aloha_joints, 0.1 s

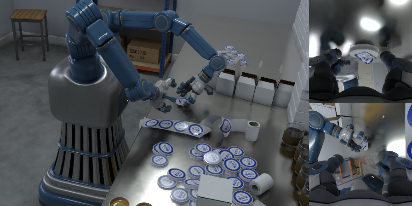R joints 56 31 23 114 47 51 40, 437 -245 117, 38 82 -44, -19 -39 -90, 70, tips 0 -47 115, 15 45 117, -15 45 117. L joints -22 79 -13 48 16 90 129, 483 -68 27, -57 -19 -80, 37 -93 -4, 79, tips 0 53 116, 12 -48 117, -15 -48 117. Torso joints 69. Camera 639 -1519 803, -17 85 -49, 97 23 6
[-0.378, 1.373, -0.228, 0.838, 0.280, 1.574, 2.243, 0.69, 0.000, 0.053, 0.116, 0.012, -0.048, 0.117, -0.015, -0.048, 0.117, 0.972, 0.549, 0.399, 1.988, 0.815, 0.895, 0.696, 0.61, 0.000, -0.047, 0.115, 0.015, 0.045, 0.117, -0.015, 0.045, 0.117, 0.069]

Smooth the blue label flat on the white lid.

[-0.380, 1.365, -0.228, 0.851, 0.281, 1.569, 2.243, 0.77, 0.000, 0.054, 0.116, 0.015, -0.062, 0.118, -0.015, -0.050, 0.118, 0.972, 0.549, 0.398, 1.988, 0.815, 0.896, 0.696, 0.61, 0.000, -0.047, 0.115, 0.015, 0.046, 0.117, -0.015, 0.046, 0.117, 0.069]
